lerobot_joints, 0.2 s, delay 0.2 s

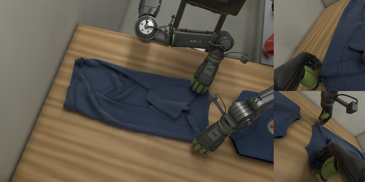R joints 67 -6 -95 101 32 -104 106, 370 124 24, 1 -1 -100, 100 -7 1, 34, tips 15 22 124, 21 71 126, 4 71 126, -13 71 122, -28 74 109. L joints 79 42 -96 81 71 -41 20, 601 187 24, 0 1 -100, -89 46 0, 34, tips 15 -22 124, 21 -72 125, 4 -71 125, -13 -72 122, -28 -74 109. Torso joints 365. Base. Camera 856 10 970, -34 -14 -93, -39 92 1
{"right_j1.pos": 67.2, "right_j2.pos": -5.5, "right_j3.pos": -95.2, "right_j4.pos": 100.6, "right_j5.pos": 31.5, "right_j6.pos": -104.1, "right_j7.pos": 106.0, "right_grip.pos": 36, "right_thumb_x.pos": 14.8, "right_thumb_y.pos": 21.7, "right_thumb_z.pos": 124.2, "right_index_x.pos": 21.3, "right_index_y.pos": 71.1, "right_index_z.pos": 125.6, "right_middle_x.pos": 3.9, "right_middle_y.pos": 71.2, "right_middle_z.pos": 125.6, "right_ring_x.pos": -12.7, "right_ring_y.pos": 71.4, "right_ring_z.pos": 122.0, "right_little_x.pos": -28.0, "right_little_y.pos": 74.0, "right_little_z.pos": 109.0, "left_j1.pos": 79.1, "left_j2.pos": 41.7, "left_j3.pos": -95.7, "left_j4.pos": 81.2, "left_j5.pos": 71.1, "left_j6.pos": -40.7, "left_j7.pos": 19.8, "left_grip.pos": 35, "left_thumb_x.pos": 14.9, "left_thumb_y.pos": -22.4, "left_thumb_z.pos": 124.2, "left_index_x.pos": 21.4, "left_index_y.pos": -71.6, "left_index_z.pos": 125.0, "left_middle_x.pos": 4.3, "left_middle_y.pos": -71.1, "left_middle_z.pos": 125.0, "left_ring_x.pos": -12.7, "left_ring_y.pos": -71.9, "left_ring_z.pos": 121.9, "left_little_x.pos": -27.9, "left_little_y.pos": -74.0, "left_little_z.pos": 109.1, "t1.pos": 364.6, "forward.pos": 0.0, "left.pos": 0.0, "turn_left.pos": 0.0}

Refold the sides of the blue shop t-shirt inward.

{"right_j1.pos": 66.6, "right_j2.pos": -5.5, "right_j3.pos": -95.8, "right_j4.pos": 100.0, "right_j5.pos": 30.9, "right_j6.pos": -103.4, "right_j7.pos": 106.0, "right_grip.pos": 36, "right_thumb_x.pos": 15.0, "right_thumb_y.pos": 21.8, "right_thumb_z.pos": 124.3, "right_index_x.pos": 21.3, "right_index_y.pos": 71.3, "right_index_z.pos": 125.6, "right_middle_x.pos": 3.9, "right_middle_y.pos": 70.4, "right_middle_z.pos": 125.5, "right_ring_x.pos": -12.7, "right_ring_y.pos": 71.5, "right_ring_z.pos": 122.0, "right_little_x.pos": -27.9, "right_little_y.pos": 74.1, "right_little_z.pos": 108.9, "left_j1.pos": 78.4, "left_j2.pos": 41.5, "left_j3.pos": -95.7, "left_j4.pos": 80.8, "left_j5.pos": 70.6, "left_j6.pos": -40.1, "left_j7.pos": 19.9, "left_grip.pos": 36, "left_thumb_x.pos": 15.0, "left_thumb_y.pos": -21.9, "left_thumb_z.pos": 124.2, "left_index_x.pos": 21.3, "left_index_y.pos": -71.6, "left_index_z.pos": 125.0, "left_middle_x.pos": 4.4, "left_middle_y.pos": -71.1, "left_middle_z.pos": 125.0, "left_ring_x.pos": -12.7, "left_ring_y.pos": -72.0, "left_ring_z.pos": 121.9, "left_little_x.pos": -27.9, "left_little_y.pos": -74.2, "left_little_z.pos": 109.1, "t1.pos": 364.6, "forward.pos": -0.1, "left.pos": -0.1, "turn_left.pos": 0.0}
